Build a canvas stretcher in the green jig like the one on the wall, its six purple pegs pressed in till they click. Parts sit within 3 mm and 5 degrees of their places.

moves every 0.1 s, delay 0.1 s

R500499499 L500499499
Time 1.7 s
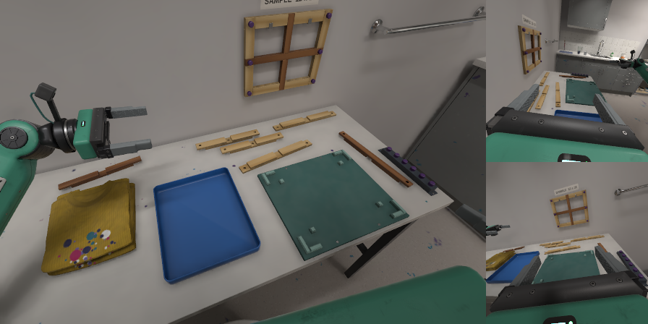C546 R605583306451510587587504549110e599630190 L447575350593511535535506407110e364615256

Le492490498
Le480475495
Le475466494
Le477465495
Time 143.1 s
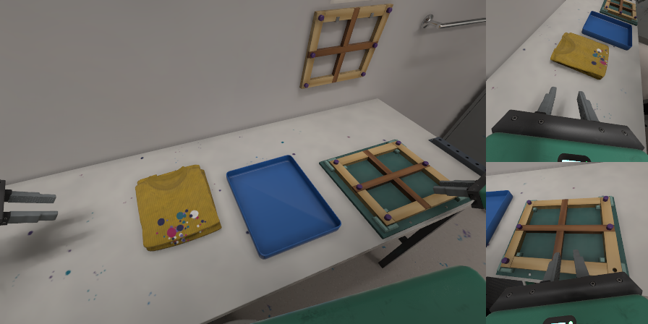C546 R642625344462569562585500553025e656564220 L393608318561568542556500417043e339562205

R551499521501509500500e504506519
R552498521501509500500e504503521
R552499522501509500500e504504524
R551498522501510499500e504502526
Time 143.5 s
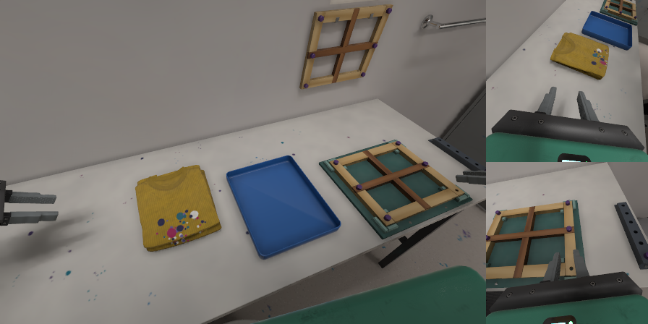C546 R664625354470568567591500541025e657566228 L393608318561568542556500417043e338562205

R552499522501510499500e503503528
R552498521501509500500
R551499521501509500500
R548501520501508499500
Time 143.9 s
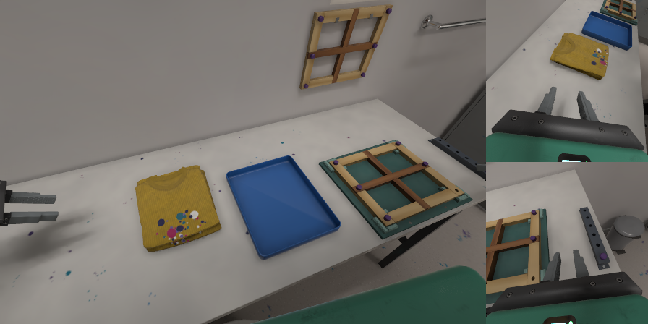C546 R687625363479567571596500528025e659567241 L393609318561568542556500417043e338562205

R541504517501506499500
R529507512
R517511507
R507510502500501500500
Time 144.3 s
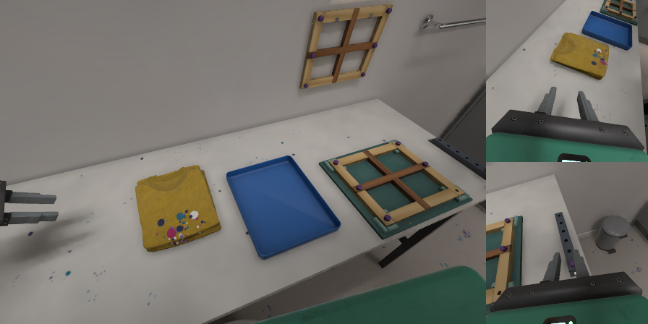C546 R703628370484567573598499522025e659565256 L393609318561568542556500417043e338562205

R502506499
R499503498
R499500499
hold
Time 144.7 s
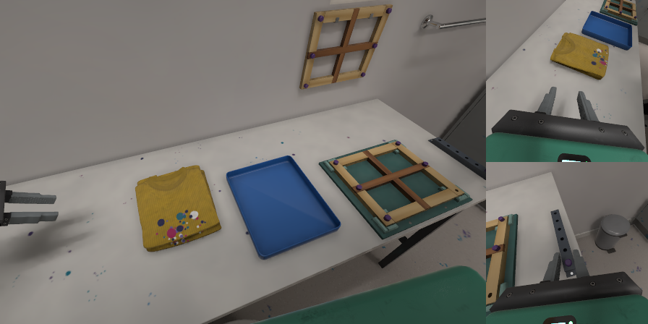C546 R704631370485567573598499521025e658565260 L393609318561568542556500417043e338562205

hold
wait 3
R498498498
hold
R499498499
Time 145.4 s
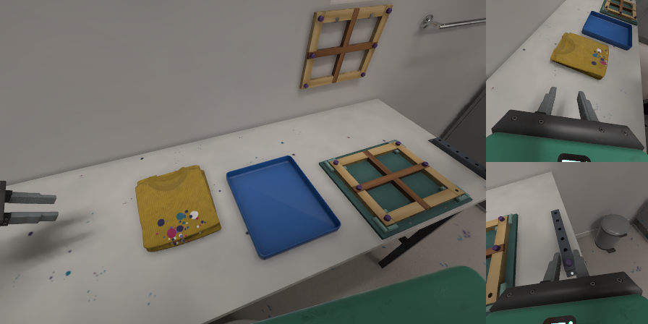C546 R704631370485567573598499521025e658565260 L393609318561568542556500417043e338562205

hold
hold
R500504499500500499500e500495505
R501510498e499493508
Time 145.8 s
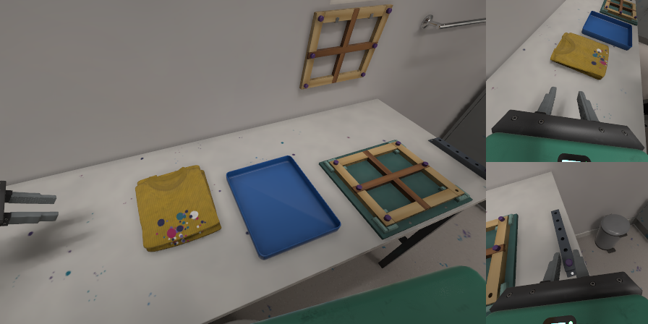C546 R704631370485567573598499521025e658565260 L393609318561568542556500417043e338562205

R500511498
R500508499
R500503499
hold
